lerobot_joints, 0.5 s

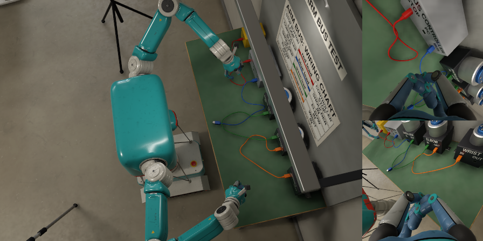R joints 107 122 -94 123 -42 54 -67, 385 -366 183, 43 61 -67, -2 -74 -68, 19, tips 0 9 110, -18 0 73, 0 41 123, 13 0 96. L joints 132 62 -120 111 -76 45 78, 517 177 124, 41 -17 -89, 90 21 38, 20, tips 0 -9 111, -17 0 74, 0 -42 123, 13 0 96. Torso joints 333. Base. Camera 269 -578 1577, -5 36 -93, 98 -18 -12
{"right_j1.pos": 107.1, "right_j2.pos": 121.7, "right_j3.pos": -94.0, "right_j4.pos": 122.7, "right_j5.pos": -41.7, "right_j6.pos": 54.1, "right_j7.pos": -67.0, "right_grip.pos": 15, "right_thumb_x.pos": 0.0, "right_thumb_y.pos": 9.1, "right_thumb_z.pos": 110.0, "right_index_x.pos": -17.6, "right_index_y.pos": 0.0, "right_index_z.pos": 73.4, "right_middle_x.pos": 0.0, "right_middle_y.pos": 41.5, "right_middle_z.pos": 123.2, "right_ring_x.pos": 13.0, "right_ring_y.pos": 0.0, "right_ring_z.pos": 95.7, "left_j1.pos": 132.3, "left_j2.pos": 61.9, "left_j3.pos": -119.9, "left_j4.pos": 111.0, "left_j5.pos": -76.5, "left_j6.pos": 44.9, "left_j7.pos": 77.5, "left_grip.pos": 16, "left_thumb_x.pos": 0.0, "left_thumb_y.pos": -8.6, "left_thumb_z.pos": 111.4, "left_index_x.pos": -17.2, "left_index_y.pos": 0.0, "left_index_z.pos": 74.1, "left_middle_x.pos": 0.0, "left_middle_y.pos": -41.9, "left_middle_z.pos": 123.4, "left_ring_x.pos": 13.0, "left_ring_y.pos": 0.0, "left_ring_z.pos": 96.2, "t1.pos": 333.4, "forward.pos": 0.0, "left.pos": 0.0, "turn_left.pos": 0.0}

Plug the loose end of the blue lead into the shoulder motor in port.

{"right_j1.pos": 107.1, "right_j2.pos": 122.0, "right_j3.pos": -93.9, "right_j4.pos": 122.8, "right_j5.pos": -41.6, "right_j6.pos": 54.2, "right_j7.pos": -67.1, "right_grip.pos": 3, "right_thumb_x.pos": 0.0, "right_thumb_y.pos": 22.6, "right_thumb_z.pos": 91.3, "right_index_x.pos": -17.2, "right_index_y.pos": 0.0, "right_index_z.pos": 79.5, "right_middle_x.pos": 0.0, "right_middle_y.pos": 41.4, "right_middle_z.pos": 123.2, "right_ring_x.pos": 14.4, "right_ring_y.pos": 0.0, "right_ring_z.pos": 97.3, "left_j1.pos": 132.1, "left_j2.pos": 61.7, "left_j3.pos": -119.9, "left_j4.pos": 110.8, "left_j5.pos": -76.5, "left_j6.pos": 44.9, "left_j7.pos": 77.6, "left_grip.pos": 4, "left_thumb_x.pos": 0.0, "left_thumb_y.pos": -22.9, "left_thumb_z.pos": 93.5, "left_index_x.pos": -17.1, "left_index_y.pos": 0.0, "left_index_z.pos": 79.7, "left_middle_x.pos": 0.0, "left_middle_y.pos": -42.5, "left_middle_z.pos": 123.5, "left_ring_x.pos": 14.2, "left_ring_y.pos": 0.0, "left_ring_z.pos": 97.3, "t1.pos": 333.5, "forward.pos": 1.6, "left.pos": 7.9, "turn_left.pos": -11.3}
